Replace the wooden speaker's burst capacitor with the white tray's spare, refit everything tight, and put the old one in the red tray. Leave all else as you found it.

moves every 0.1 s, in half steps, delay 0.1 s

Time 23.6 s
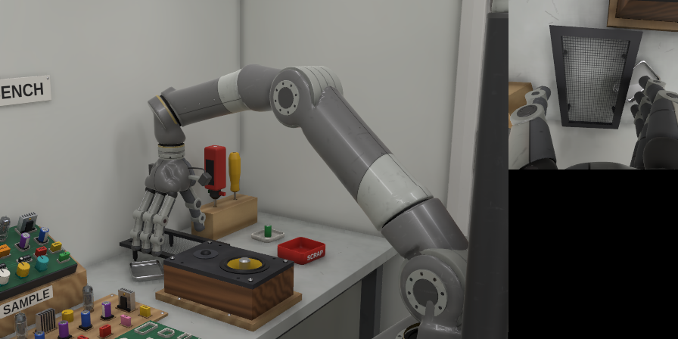C513 R454618605500600501442501418153t500410676i530588678m500588678r470588678e521533535

R550480537512500518500i500488500m500488500r500488500
R570488553519500526500t500509499i500488500m500488500r500489500
R580490561522500532500t500506499i500488500m500488500r500489500
R583490562522500534500t500506500i500488500m500488500r500489500
R583492564522500534500t500507500i500488500m500488500r500489500
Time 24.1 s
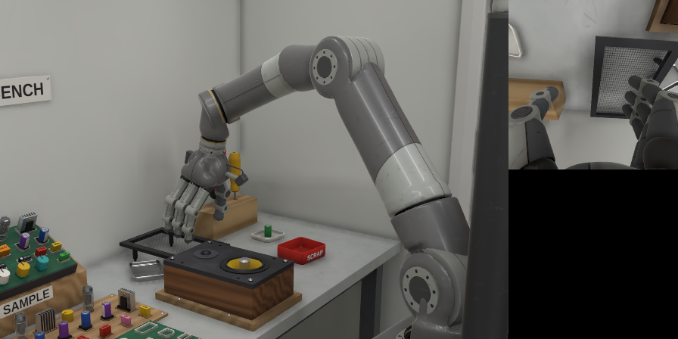C513 R472614620476595518442501418117t500425676i530566678m500565678r470567678e542517531

R583492564522502532500t500508500i500488500m500488500r500488500
R578492559520500530500t500509500i500488500m500488500r500488500e574482499
R571494555519500528500t500510500i500488500m500488500r500488500
R566496552519500526500t500510500i500495500m500495500r500489500
R561498547516500525500t500511500i500495500m500495500r500495500
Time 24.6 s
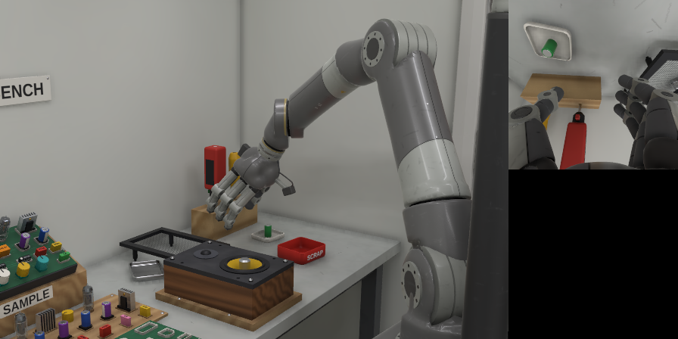C513 R492612636452581535442500419089t500437676i530549678m500549678r470550678e563513532

R555498542515500521500t500511500i500496500m500496500r500496500e571510520
R538498530510500516500t500511500
R520496516506500509500t500499500i500499500m500499500r500499500
R508500506503500503500t500509499i500494499m500494499r500493499
R503500503t500503500i500499500m500499500r500499500e520506506
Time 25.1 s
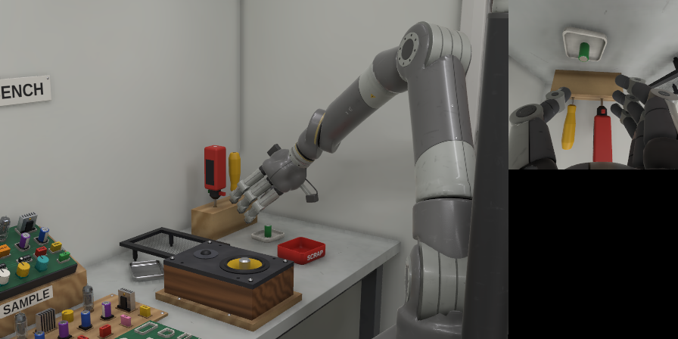C513 R500611643443571541442500419076t500446676i530546678m500545678r470545678e575515535

R500500502500500502500t500504500
Rt500503500
R500500498t500502500m500502500
Ri500501500
hold
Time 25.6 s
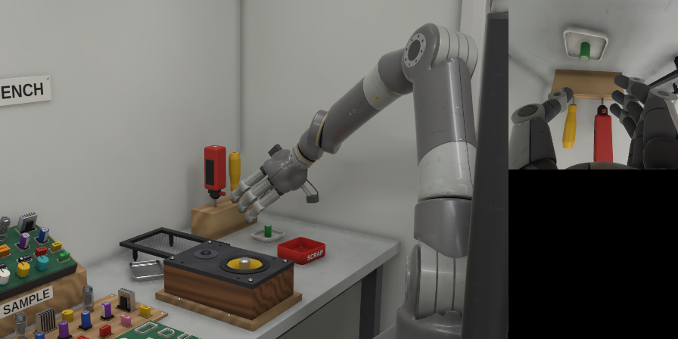C513 R501611644443571541442500419071t500452676i530545678m500545678r470545678e578516536

hold
R493500514500502500500e501508512
R487498530e499516523
R481498533500502500500e496520526
R478498528e493518522
R480498519502502500500e492514516
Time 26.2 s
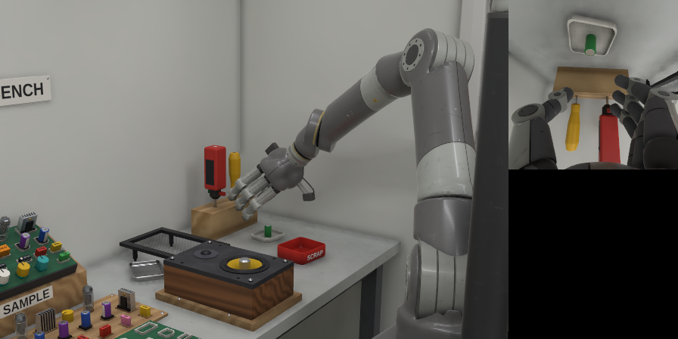C513 R498611649443571542441500420071t500452676i530545678m500546678r470545678e577520541

R485500514
R488500511
R488498509
R489498507
R495500503
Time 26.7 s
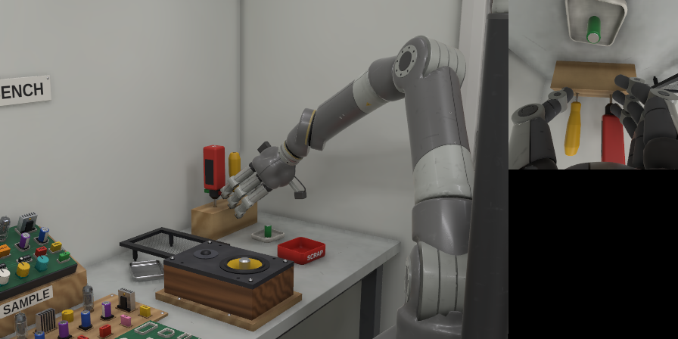C513 R494611653444571543440500420071t500452676i530545678m500546678r470546678e575522543

R500500500
R503498495
R507496480
R508490465
R495468468501500504500
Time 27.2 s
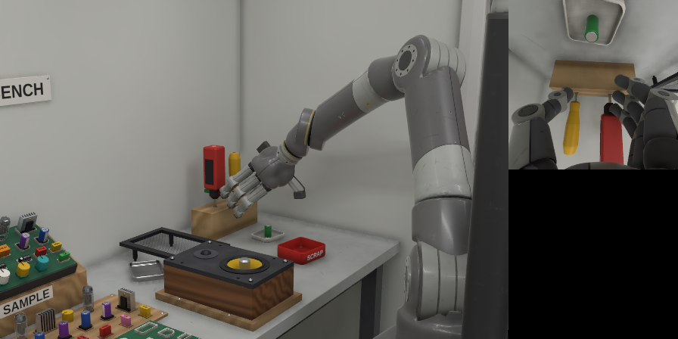C513 R494610650444571543440501420071t500452676i530545678m500546678r470546678e576519540

R477446481503500505500
R467430489503500505500
R461426493503500505500
R459436500503500505500
R457456508503500505500
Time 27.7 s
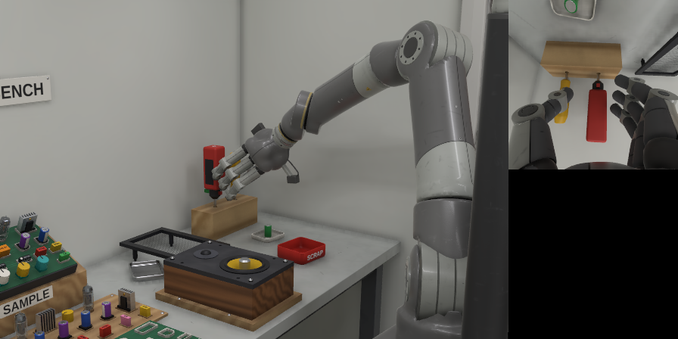C513 R487594646440566545440500420071t500452676i530545678m500546678r470546678e574514534

R453496519
R454528530502500501500
R465532525
R484516512
R497504503
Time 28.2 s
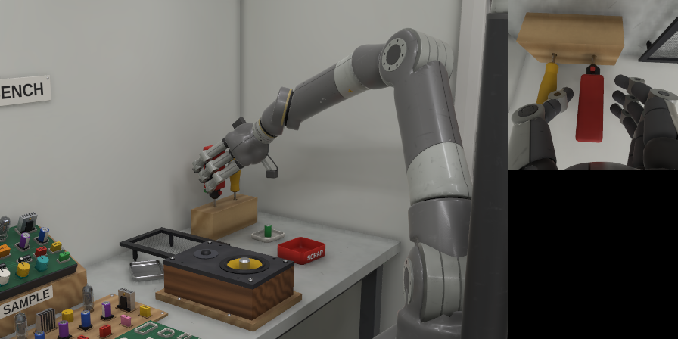C513 R476595651439565546440500420071t500452676i530545678m500546678r470546678e568519540

R499502502
R499502502
hold
R500500500
hold
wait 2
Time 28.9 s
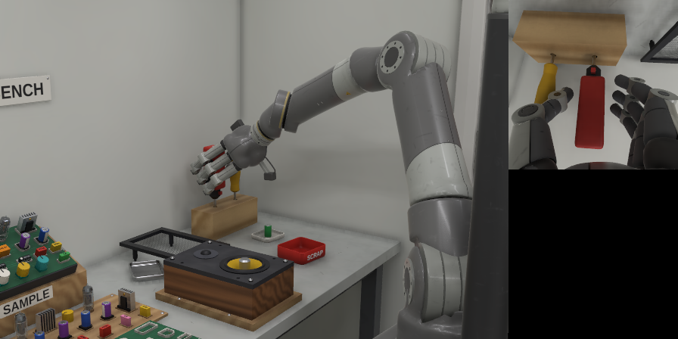C513 R476596652439564546440500420071t500452676i530545678m500546678r470546678e568520540

Rt500508500i500492500m500492500r500492500
Rt500512500i500488500m500488500r500488500
Rt500512500i500488500m500488500r500488500
Rt500512500i500488500m500488500r500488500
Rt500505500i500498500m500498500r500498500
Rt500511497i500495499m500495499r500494499
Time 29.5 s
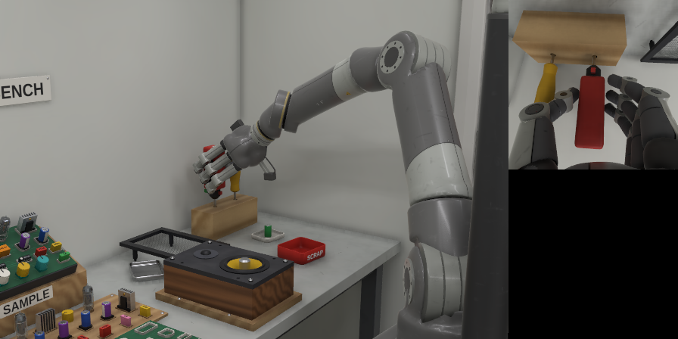C513 R476596652439564546440500420043t500466676i530531678m500531678r470531678e568520540

Rt500525492i500487497m500487497r500487497
Rt500537484i500479494m500479494r500478494
Rt500537482i500478493m500478493r500478492
Rt500538482i500478493m500477493r500477493
hold
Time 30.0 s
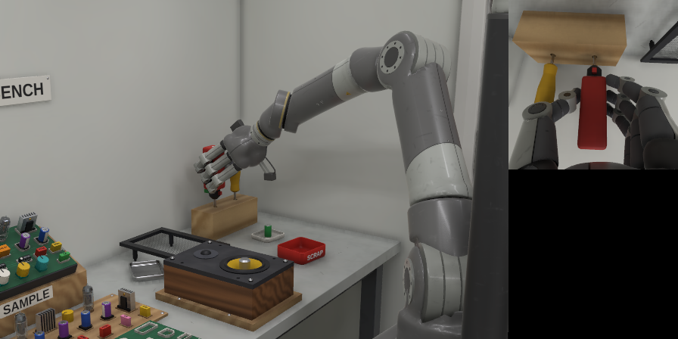C513 R476596652439564546440500420036t500471675i530529677m500529677r470528678e568520541

Rr500478493
R500488500
R500466500
R500438498
R500414498
R501416494500502500500
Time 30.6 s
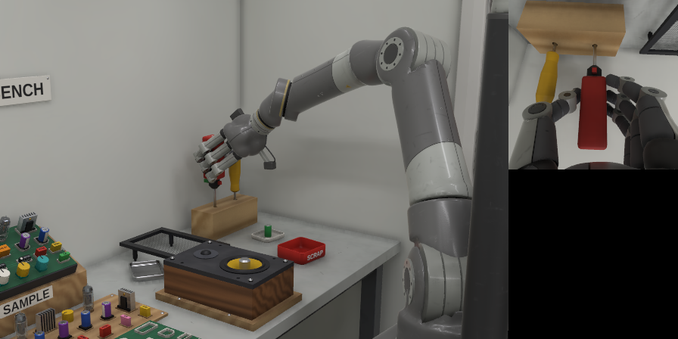C513 R475584651439564546440500420036t500471675i530529677m500529677r470528678e567517537

R502436483500508500500
R500462467500518500500
R498482449500526500500
R497492437500532500500
R499494436500532500500
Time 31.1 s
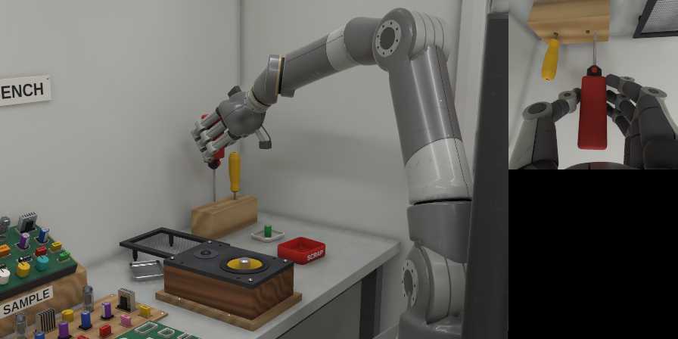C513 R476575641448564556426500433036t500471675i530528677m500529677r470528678e561507520

R499494445500528502500
R501496452500526500500
R499496453500526500500e483484446
R497494451500524500500e489488453
R501494452500526500500e490490457
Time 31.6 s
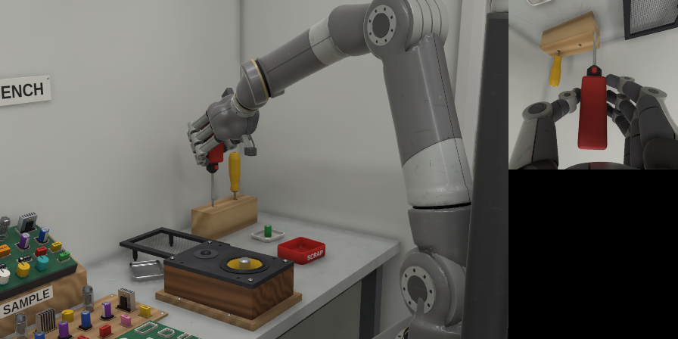C513 R476574628463564568412499453036t500471675i530528677m500529677r470528678e555502503

R499494451500526500500
R499494451500526500500
R499496451500526500500
R497496437500534500500
R496494415500548500500
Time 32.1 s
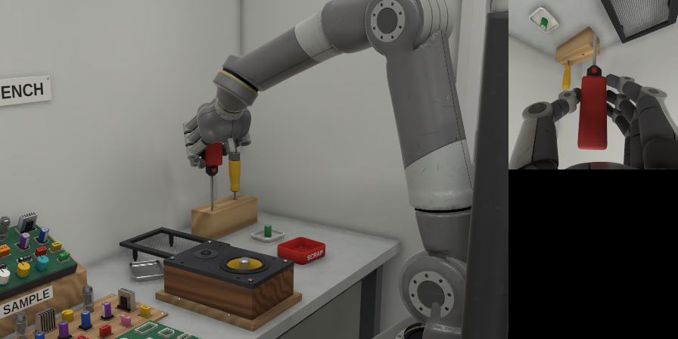C513 R476572614481563575403498477036t500471675i530528677m500529677r470528678e554500493

R494490399500554500500
R496490396500556500500
R496492396500558500500
R494494397500558498500
R494500407500552498500
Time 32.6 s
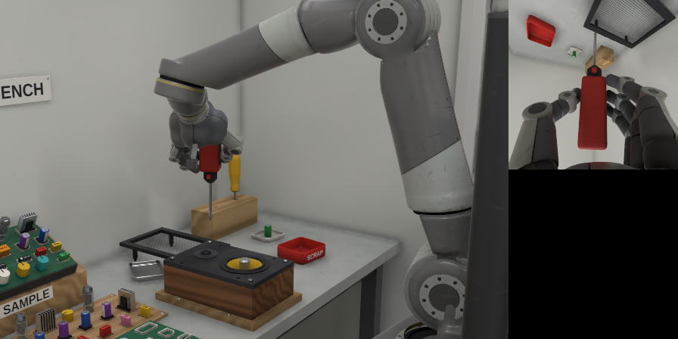C513 R476570589516563576403497523036t500471675i530528677m500529677r470528678e549500490

R496506423500542498500
R498510449500528498500
R501516477498514499500
R503514495
R502508500
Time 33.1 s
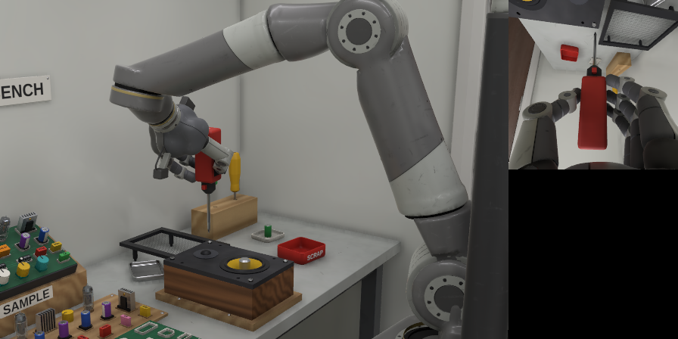C513 R476572575537562569413498548036t500471675i530528677m500529677r470528678e538504490

R500504498
hold
hold
hold
hold
R501508498
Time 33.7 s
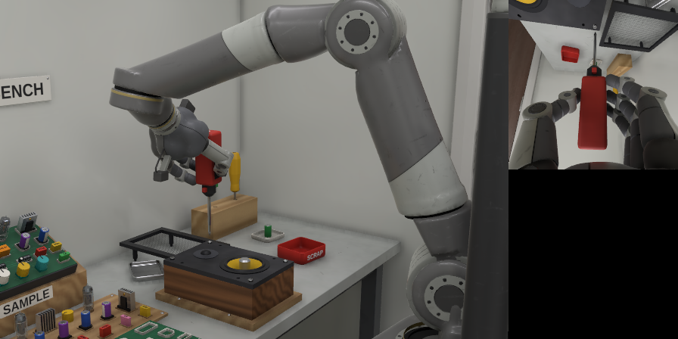C513 R475573575537563569413498548036t500471675i530528677m500529677r470528678e538504490

R501516498
R500518500
R500516500t500537484i500478493
R502516500
R501516498
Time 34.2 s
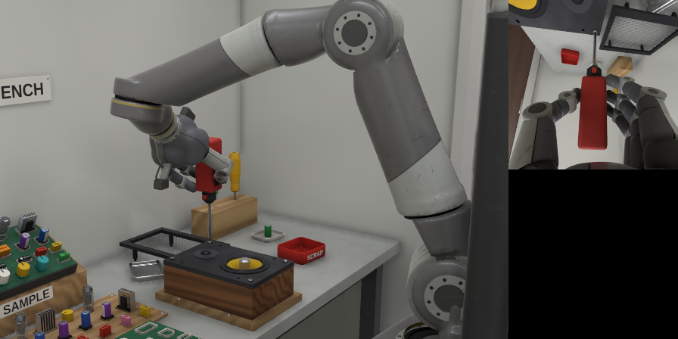C513 R476577574537563569412498548036t500471675i530528677m500529677r470528678e537504490

R500518500
Rt500537482m500478493
hold
hold
hold
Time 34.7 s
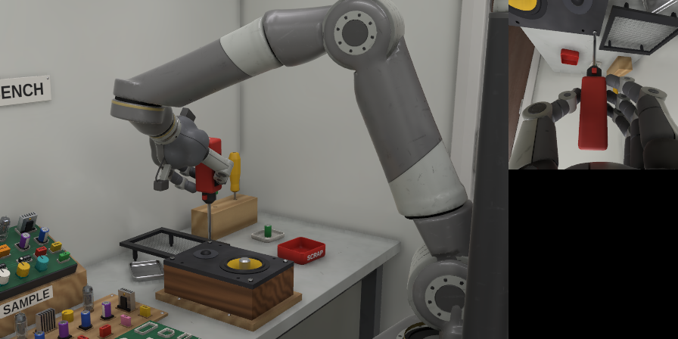C513 R476577574536562569412498548035t500471674i530529677m500530677r470529678e537504490

hold
hold
hold
R502516501
hold
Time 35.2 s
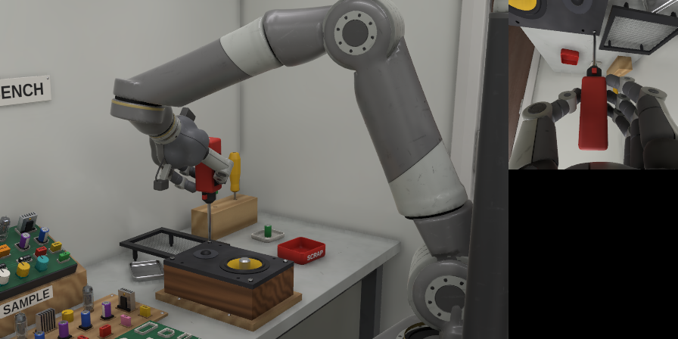C513 R476577574536562569412497548035t500471674i530529677m500530677r470529678e537504490

R500516502
R500516500
hold
hold
R502516501
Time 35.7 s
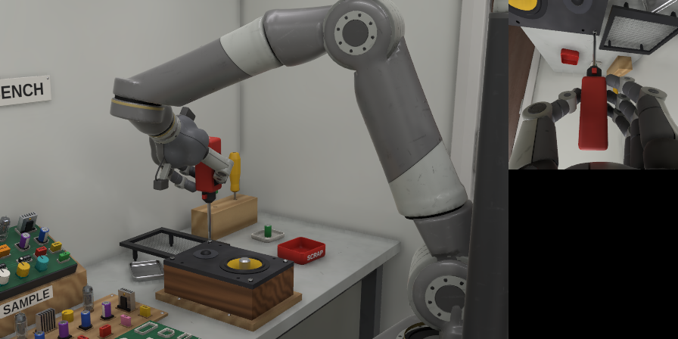C513 R475576574536562569413497548035t500471674i530529677m500530677r470529678e537504490

hold
hold
R500516502
hold
hold
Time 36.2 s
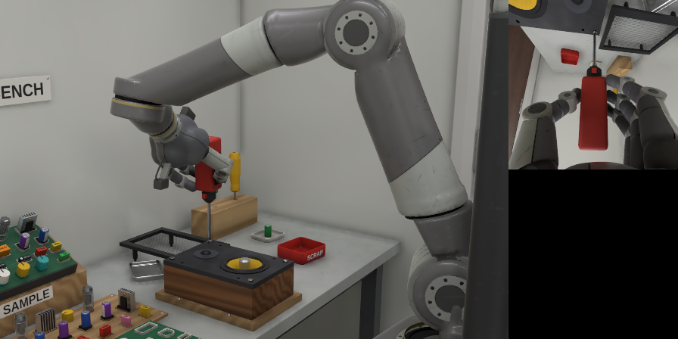C513 R475576574536562569412497548035t500471674i530529677m500530677r470529678e537504490

hold
hold
hold
hold
hold
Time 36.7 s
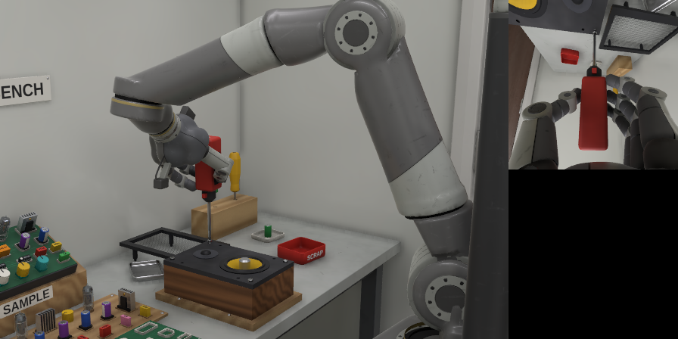C513 R476576574536562569413497548035t500471674i530529678m500530677r470529678e537504490

hold
R502518501
hold
hold
hold
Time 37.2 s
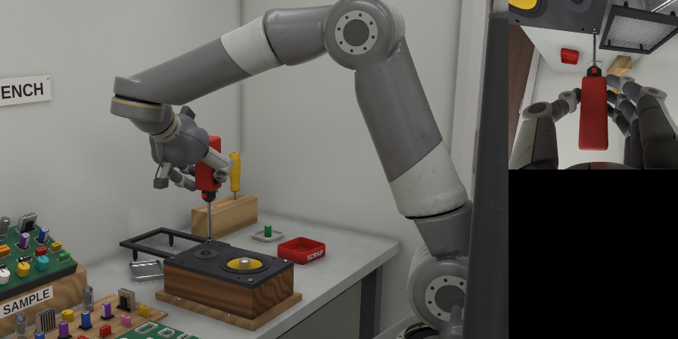C513 R475576574536562569412497548035t500471674i530529678m500530677r470529678e537504490

hold
hold
hold
hold
hold
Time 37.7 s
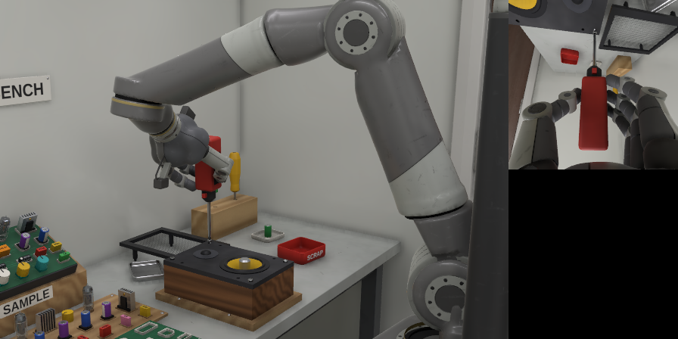C513 R475576574536562569412497548035t500471674i530529678m500530677r470529678e537504490

hold
hold
R502510500
R502504500
R502498501
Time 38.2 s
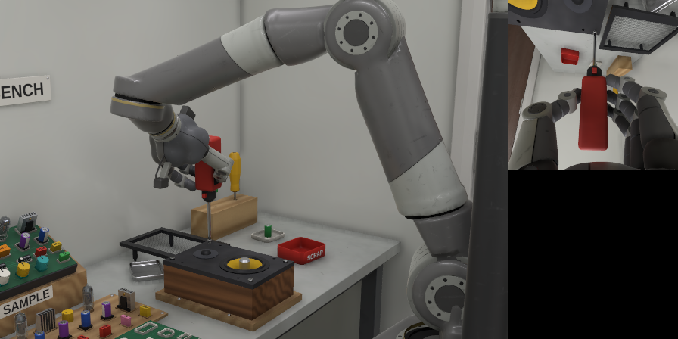C513 R475576574536563569412498548035t500471674i530529678m500530677r470529678e537504490

R502488501
R509476496
R520468487
R544478467
R566492451500502500500
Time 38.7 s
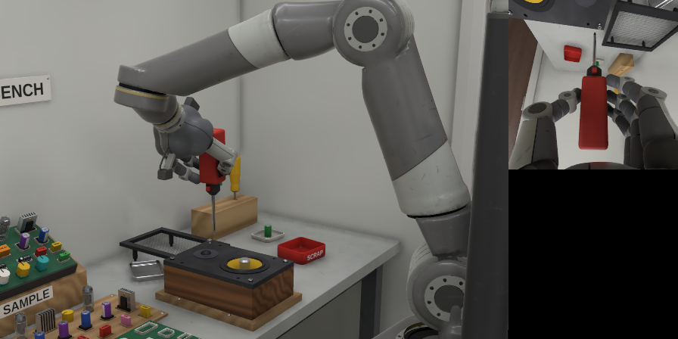C513 R481571571537563569413498548035t500471674i530529678m500530677r470529678e544502488

R581496442
R586498440
R588500438
R586500438498502499500
R577502443
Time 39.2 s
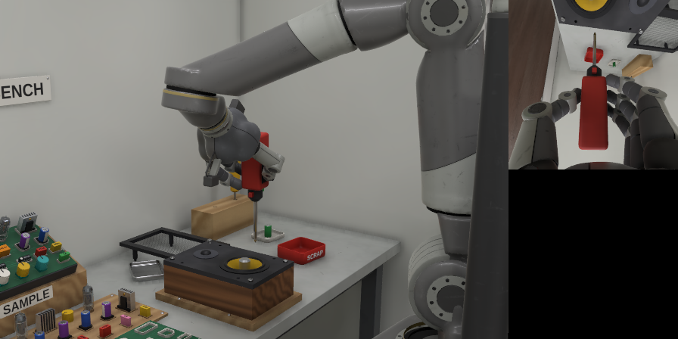C513 R504571555537563569413498549035t500471674i530529678m500530677r470529678e568497480

R566504451
R542508469
R518510488
R501508498
R500504498
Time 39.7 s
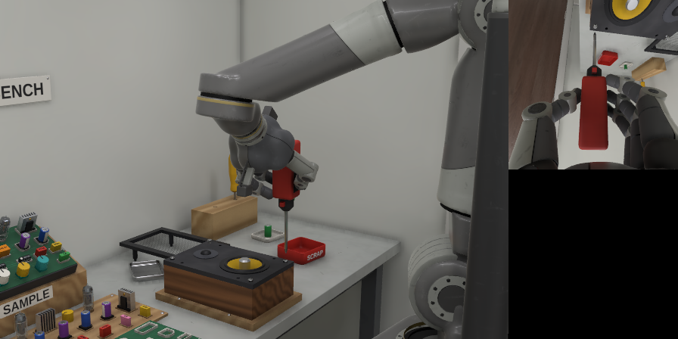C513 R513573548537563568413499549035t500471674i530529678m500530677r470529678e578497477

R501502498498502500500
R500502500
hold
R500498500
hold
hold
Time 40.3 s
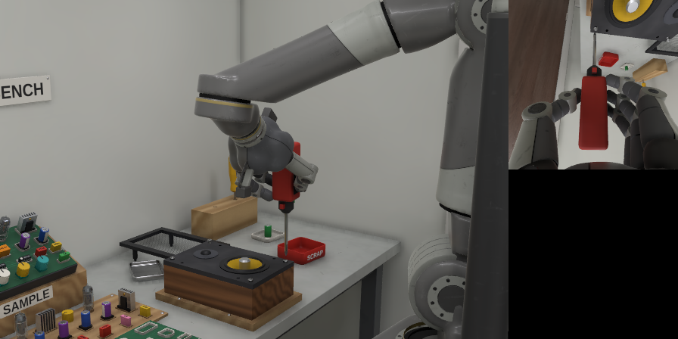C513 R514573548538564567413499550035t500471674i530529678m500530677r470529678e578497478

hold
R500506502
R499512504
R499516502
R500514500
R500514500
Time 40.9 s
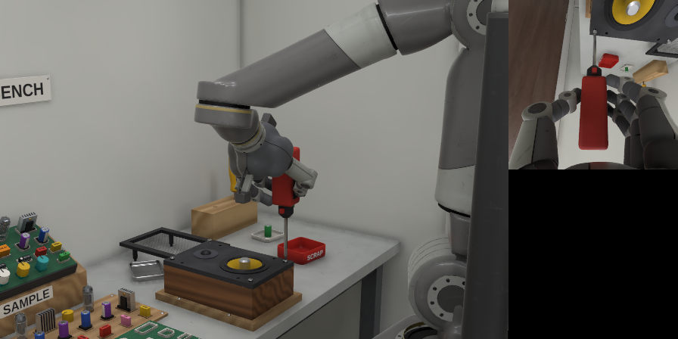C513 R513577548538564567413499550035t500471674i530529678m500530677r470529678e576497478

R500516500
hold
R502516501
hold
hold
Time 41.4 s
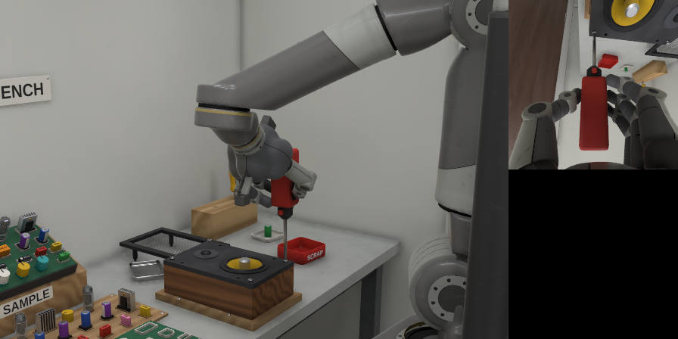C513 R513577548538563568413498550035t500472674i530529678m500530677r470529678e576497478

hold
hold
hold
R502516501
hold
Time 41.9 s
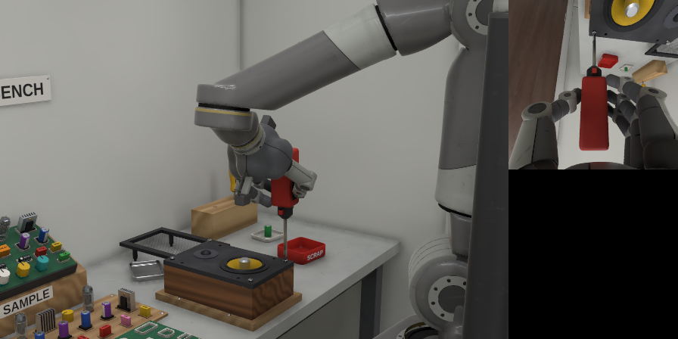C513 R513577548538563568413498550035t500472674i530529678m500530677r470529678e576497478

hold
R503514503
hold
hold
hold
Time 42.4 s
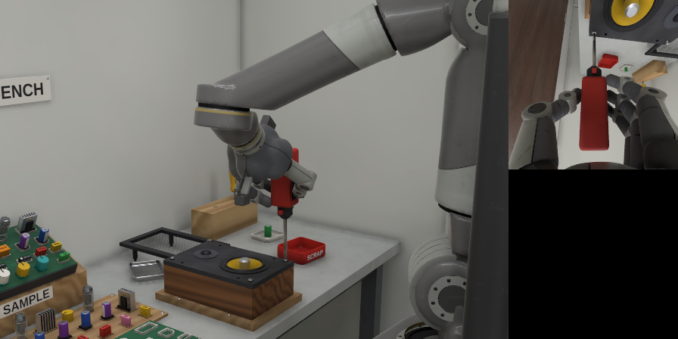C513 R513577548538563568413498550035t500472674i530529678m500530677r470529678e576497478

R502514501
hold
hold
hold
R503514503
